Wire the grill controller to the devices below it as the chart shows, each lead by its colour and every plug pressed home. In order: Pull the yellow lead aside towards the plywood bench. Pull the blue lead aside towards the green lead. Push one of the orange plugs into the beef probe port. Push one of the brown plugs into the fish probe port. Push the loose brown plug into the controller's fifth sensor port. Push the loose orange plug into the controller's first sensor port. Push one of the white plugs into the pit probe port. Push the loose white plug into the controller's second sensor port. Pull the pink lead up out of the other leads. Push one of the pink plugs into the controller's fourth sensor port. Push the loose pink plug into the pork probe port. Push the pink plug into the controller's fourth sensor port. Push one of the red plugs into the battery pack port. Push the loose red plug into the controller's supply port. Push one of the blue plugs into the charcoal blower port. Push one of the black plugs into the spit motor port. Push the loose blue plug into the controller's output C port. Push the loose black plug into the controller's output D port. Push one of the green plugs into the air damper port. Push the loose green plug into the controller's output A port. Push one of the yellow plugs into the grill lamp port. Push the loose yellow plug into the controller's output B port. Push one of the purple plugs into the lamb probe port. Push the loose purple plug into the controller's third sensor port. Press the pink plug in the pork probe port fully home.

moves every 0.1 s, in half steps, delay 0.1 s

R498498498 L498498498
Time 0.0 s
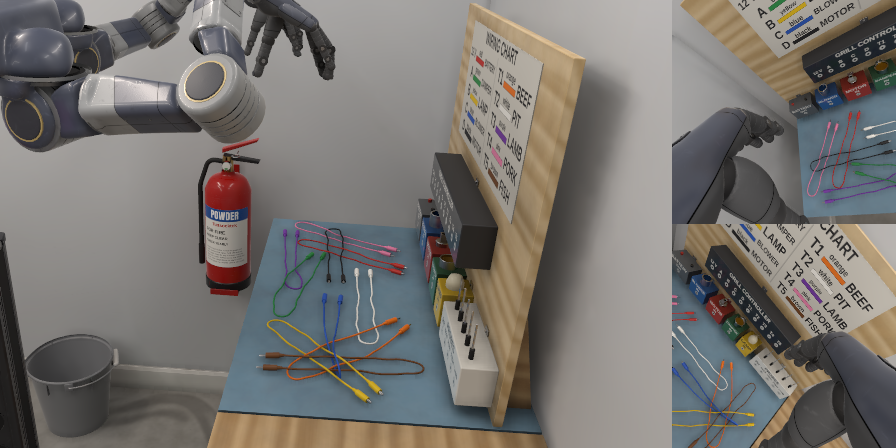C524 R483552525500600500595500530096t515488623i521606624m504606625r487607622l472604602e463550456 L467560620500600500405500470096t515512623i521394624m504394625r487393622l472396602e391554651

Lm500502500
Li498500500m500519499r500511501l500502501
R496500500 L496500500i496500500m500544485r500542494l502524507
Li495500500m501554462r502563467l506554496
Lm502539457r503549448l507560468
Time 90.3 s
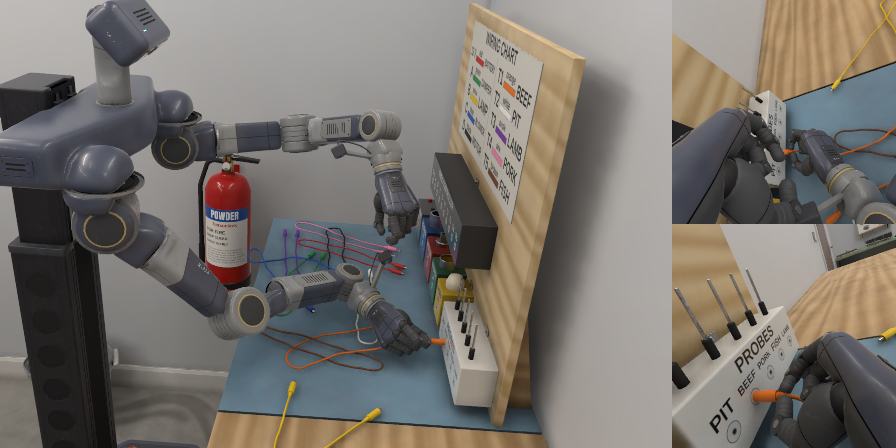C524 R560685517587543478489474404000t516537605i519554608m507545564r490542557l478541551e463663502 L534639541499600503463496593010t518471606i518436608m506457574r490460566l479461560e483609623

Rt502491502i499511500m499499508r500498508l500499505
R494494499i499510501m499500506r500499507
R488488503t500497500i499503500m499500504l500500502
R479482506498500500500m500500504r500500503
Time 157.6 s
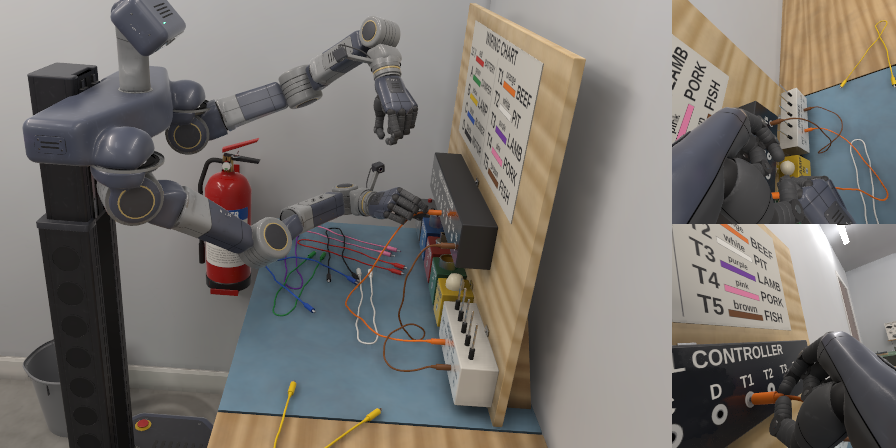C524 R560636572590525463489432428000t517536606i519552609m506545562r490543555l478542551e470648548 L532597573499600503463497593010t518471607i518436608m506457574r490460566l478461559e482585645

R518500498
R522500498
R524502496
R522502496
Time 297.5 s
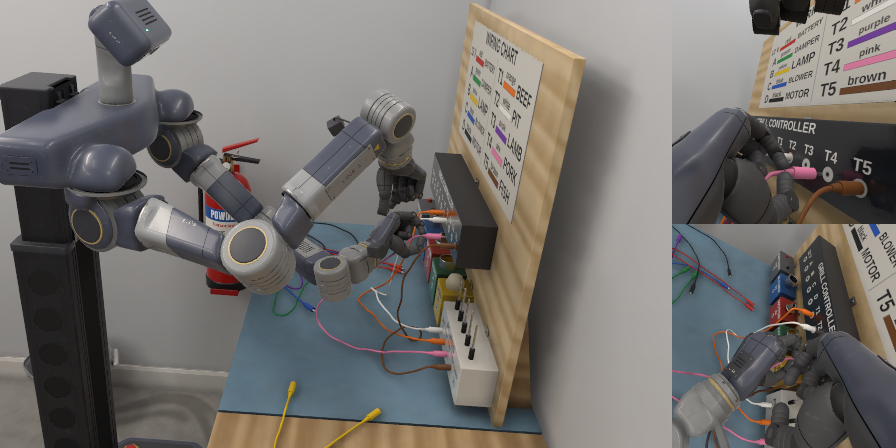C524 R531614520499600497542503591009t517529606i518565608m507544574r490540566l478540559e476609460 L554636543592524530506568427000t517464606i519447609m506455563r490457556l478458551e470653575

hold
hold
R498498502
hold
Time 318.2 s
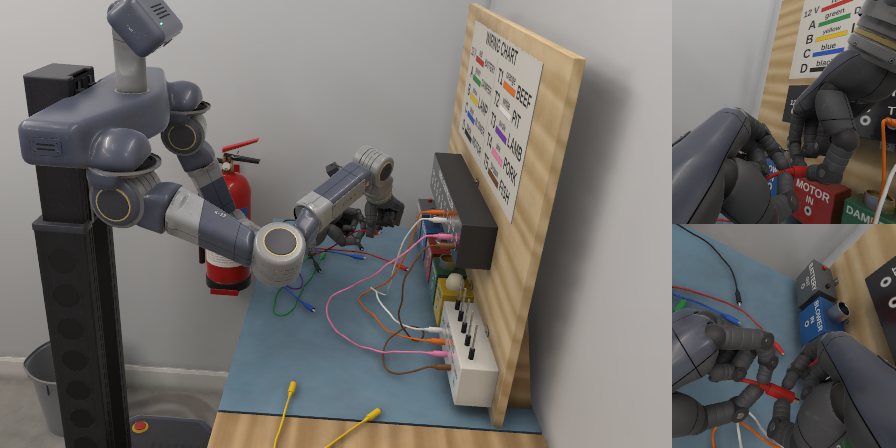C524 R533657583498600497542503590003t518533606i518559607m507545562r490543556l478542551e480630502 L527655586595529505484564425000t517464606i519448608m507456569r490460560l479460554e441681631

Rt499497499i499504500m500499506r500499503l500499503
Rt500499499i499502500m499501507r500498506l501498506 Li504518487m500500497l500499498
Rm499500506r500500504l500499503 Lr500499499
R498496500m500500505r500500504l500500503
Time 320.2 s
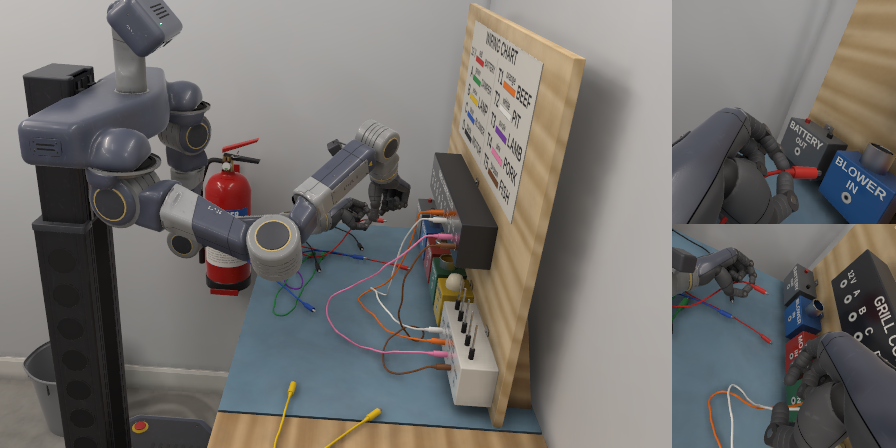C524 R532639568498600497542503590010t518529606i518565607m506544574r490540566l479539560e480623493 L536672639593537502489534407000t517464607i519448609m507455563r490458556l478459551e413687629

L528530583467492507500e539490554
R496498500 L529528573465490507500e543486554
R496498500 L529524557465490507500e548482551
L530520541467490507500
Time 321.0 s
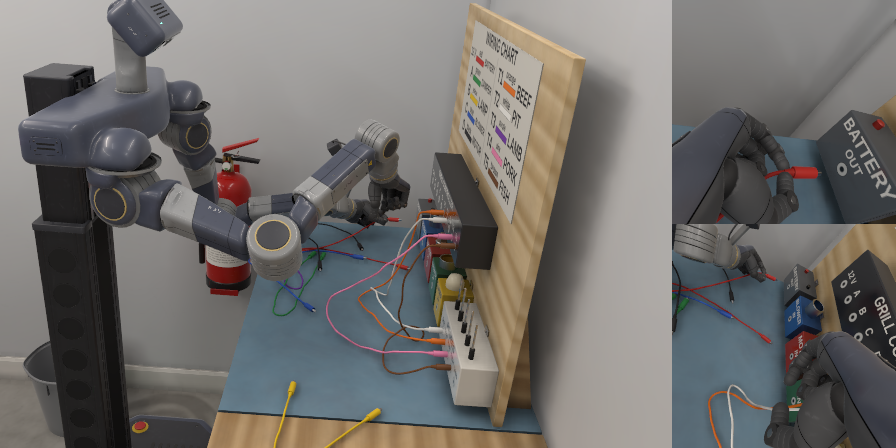C524 R532639569498600497543503590010t518529606i518565607m506544574r490540566l479539560e480622493 L552684666589546494503482402000t517464607i519448609m507455563r490458556l478459551e434679649

L532502501
L530498501
L518498500500500500500
hold
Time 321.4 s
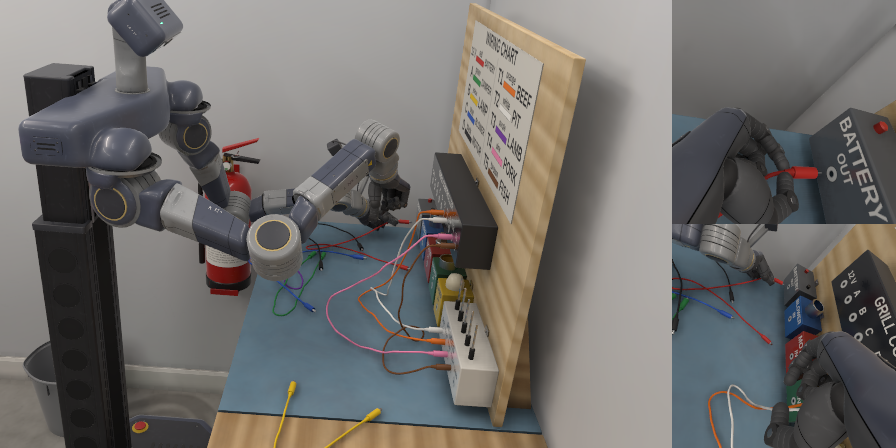C524 R532639569498600497543504590010t518529606i518565607m506544574r490540566l479539560e480622493 L558685666588547493506474403000t517464607i519448609m507455563r490458556l478459551e440676651

hold
hold
hold
hold
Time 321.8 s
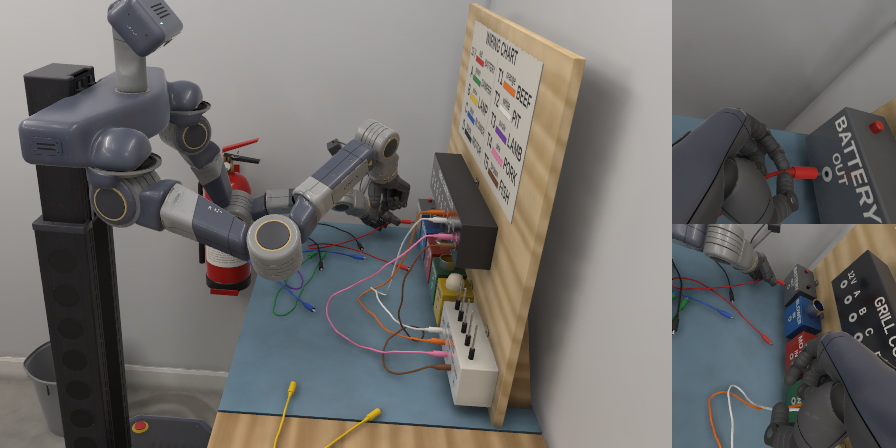C524 R532639569498600497542503590010t518529606i518565607m506544574r490540566l479539560e480622493 L559685666588547492506474404000t517464607i519448609m507455563r490458556l478459551e441676651

L498498496
hold
hold
hold
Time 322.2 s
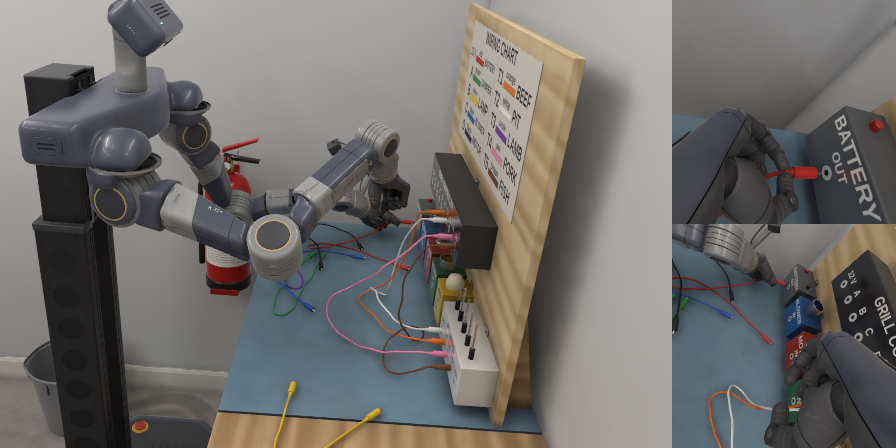C524 R532639568498600497543503590010t518529606i518565607m506544574r490540566l479539560e480622493 L559685666588547492506474404000t517464607i519448609m507455563r490458556l478459551e441676651

L500498500
L506498501
L510500499
L510502499
L506500501
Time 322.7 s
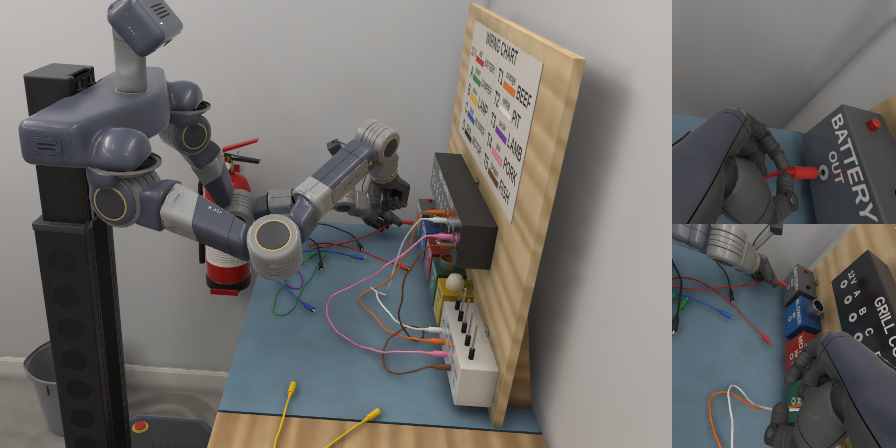C524 R532639569498600497543503590010t518529606i518565607m506544574r490540566l479539560e480622493 L561685666588547492505474404000t517464607i519448609m507455563r490458556l478459551e442675651

L502498500
L502496498
Le507502491
L504498498
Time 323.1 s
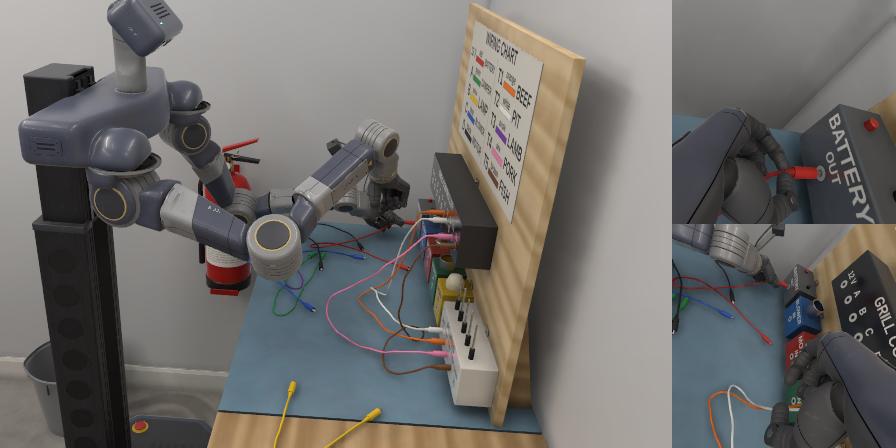C524 R532639569498600497542503590010t518529606i518565607m506544574r490540566l479539560e480623493 L562685666588547493506474404000t517463607i519448609m507455563r490458556l478459551e443675650

L506498499
hold
L504498498
hold
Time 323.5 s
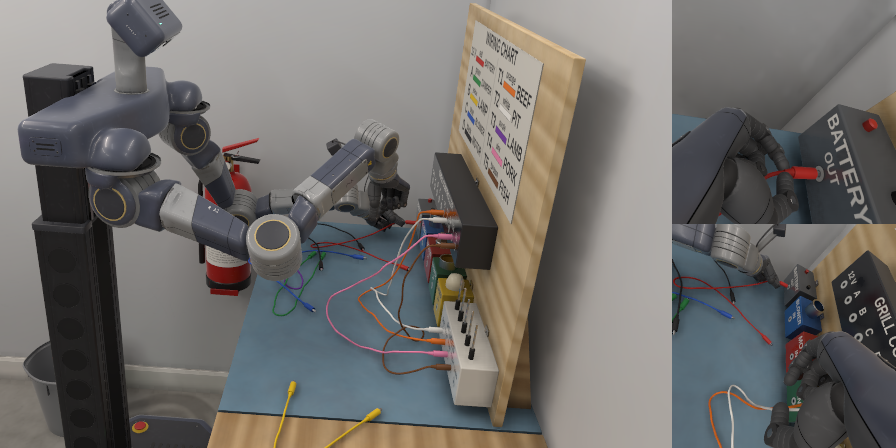C524 R532639569498600497542503590010t518529606i518565607m506544574r490540566l479539560e480623493 L562685666588547493506474404000t517463607i519448609m507455563r490458556l478459551e444675650

hold
L508498499
L514498497
L518498496
L522496496e521494490
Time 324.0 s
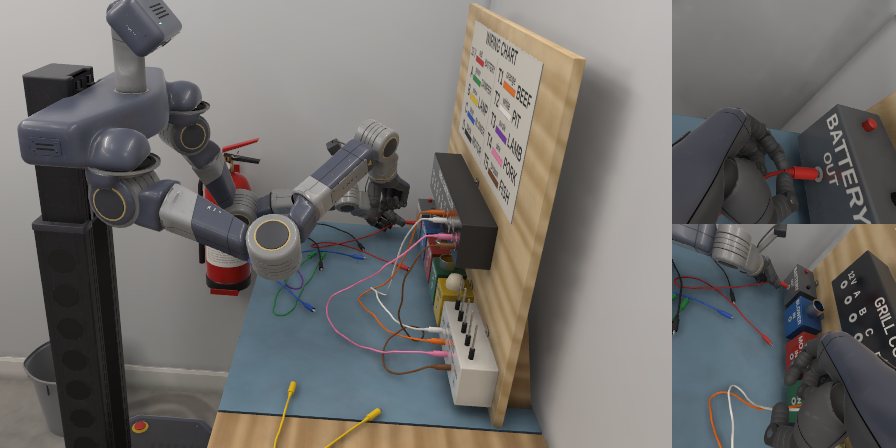C524 R532639569499600497542503590010t518529606i518565607m506544574r490540566l479539560e480623494 L563685667588548493506474404000t517463606i519448609m507455563r490458556l478459551e445674650

L524496496e521494486
L523498494e519492490
hold
L520496496
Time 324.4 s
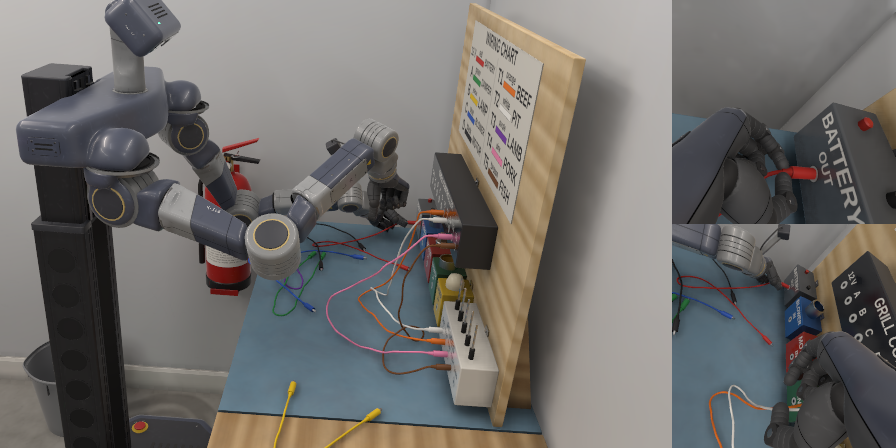C524 R532639568499600497542503590010t518529606i518565607m506544574r490540566l479539560e480622494 L564686666588548493506474404000t516463606i519447609m507455563r490458556l478459551e446674648

hold
hold
L508496497r500499500
L498496498t504487493i503512491m500500502r500500502l500501501
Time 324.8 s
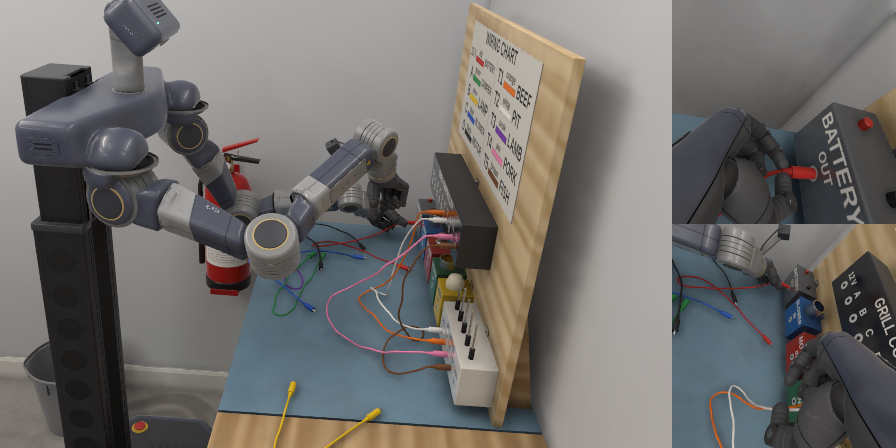C524 R532639569499600497542503590010t518529606i518565607m506544574r490540566l479539560e480622494 L564686666588548493507474404000t516463605i519447608m507455563r490458556l478459551e447674648

L498496500t502498499i500499497m500501507r500502506l501501503
Lt502506501i499490499l501502507
Lt502509502i499488500r500501508l501501504
L496494500t501509502i499490501m499500504
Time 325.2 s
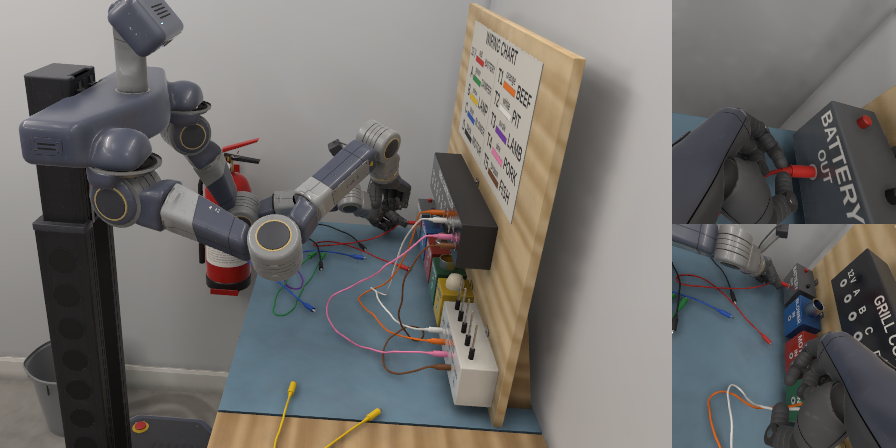C524 R533639568498600497543504590010t518529606i518565607m506544574r490540566l479539560e480622493 L565685666588547492505474404000t517464606i519444607m507456568r490459561l479460555e446675647

L486490499t500503500i499496500m499500508l500500502
L478482500502500500500i499500500m499500508r500500502
L474478496514498499500i500501500m500500503
L473478487528496499500m500500499l500500501
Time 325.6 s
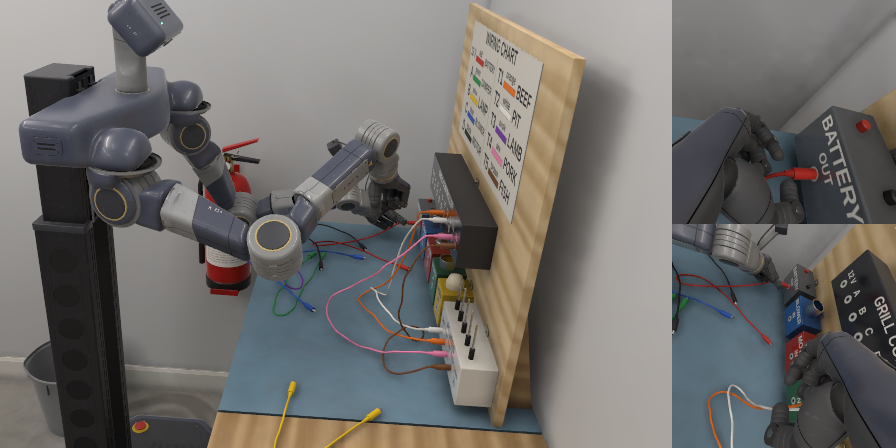C524 R532639568498600497543504590010t518529606i518565607m506544574r490540566l479539560e480622493 L562683666588547493505475403011t518471607i517434608m506456576r490460566l478461558e444676647

L472476477542498498500r500500499
L469474469551500497500
L464470458555504497500l501500501
L457466446554506499500e463518487
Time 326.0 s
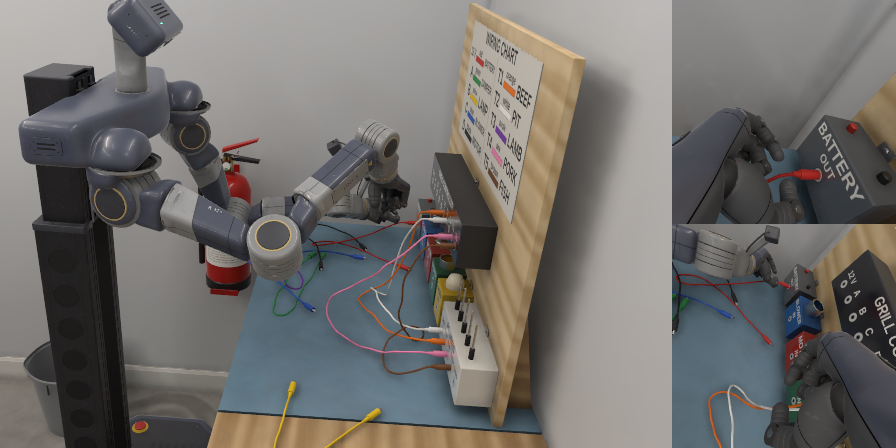C524 R532639568498600497542504590010t518529606i518565607m506544574r490540566l479539560e480622493 L555677662589546509506509401010t518471607i518435608m506456575r490460566l478461559e437680643

L448460431552510501500
L443458416548514500500
L442458406542516502500
L443458400534518501500
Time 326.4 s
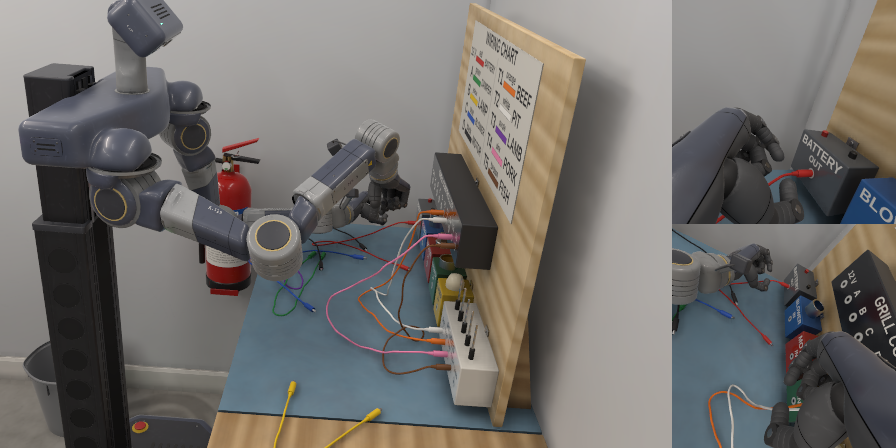C524 R532639568498600497542504590010t518529606i518565607m506544574r490540566l479539560e480623493 L544669646590541518498545411010t518471607i518435608m506456575r490460566l479461560e425685637

L445460398528518501500
L445462398522518502500
L445462398516520501500
L447464399512520499500t500501500i500499500
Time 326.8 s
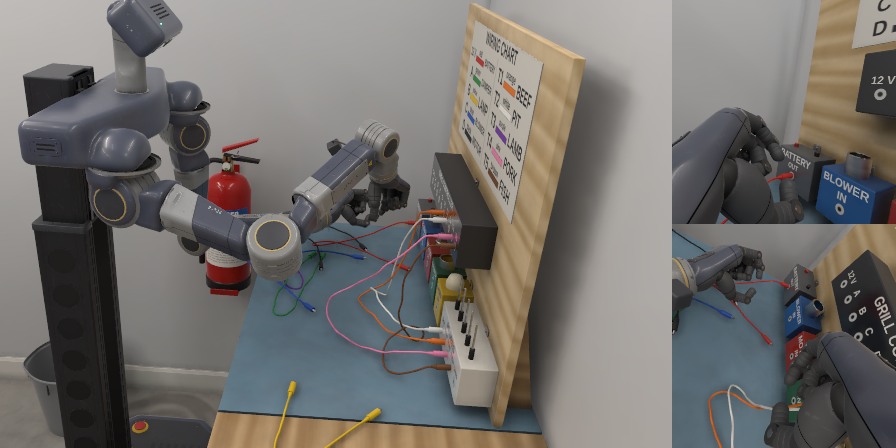C524 R532639568498600497542503590010t518529606i518565607m506544574r490540566l479539560e480623493 L533661626591539515487560421010t518471607i518435608m506456575r490460566l479461560e418686631

L447466399510520499500
L449466399508520499500
L453468403506518499500e527498515
L456472412504516498500e544496520
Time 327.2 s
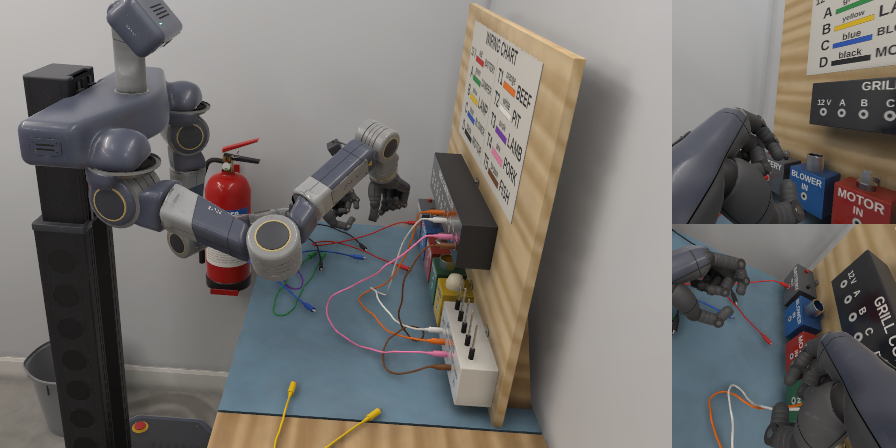C524 R532639568498600497542503590010t518529606i518565607m506544574r490540566l479539560e480623494 L520652601593538503475567430011t518472606i518434608m506456575r490460566l479461560e415687629

L464478428502514498500e547496514
L473484445500512498500e541496508
L485490470e526496504
hold
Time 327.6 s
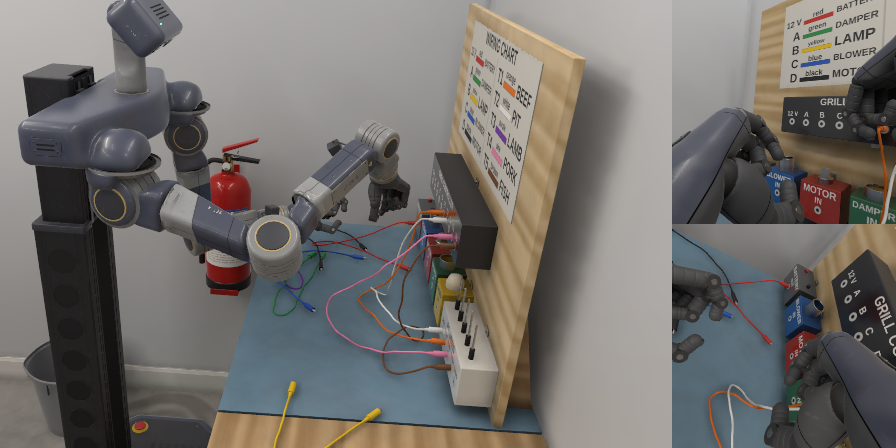C524 R532639568498600497542503590010t518529606i518565607m506544574r490540566l479539560e480623494 L514648587593537495469568434011t518472606i518434608m506456575r490460566l479461560e422686631

hold
L498500502
hold
hold
